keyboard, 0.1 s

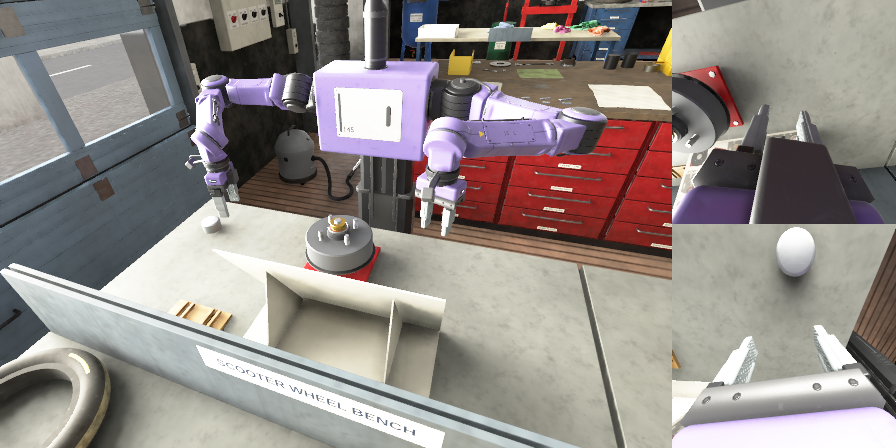R -360 555 889, 1 100 -1, 11 1 99, 80. L 202 499 660, 0 100 0, 74 0 -67, 42. Base. Camera 672, -4 59 81, 100 7 0

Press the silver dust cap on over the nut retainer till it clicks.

R> a20 f5 w10
